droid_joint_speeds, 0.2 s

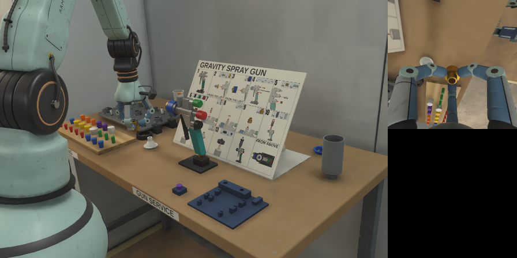R joints -32 21 120 -8 32 -123, 332 220 891, 0 1 -100, -95 31 0, 22, tips 0 -20 132, 17 10 132, -16 9 132. Torso joints 260. Base. Camera -231 -690 1268, 62 70 -35, 73 -68 -7

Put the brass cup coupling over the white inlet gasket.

[0.29, -0.44, -0.23, 0.19, 0.65, -1.00, 0.95, 0.000, 0.000, 0.000, 0.000, 0.000, 0.000, 0.000, 0.000, 0.000, 0.000, 0.000, 0.000, 0.00]
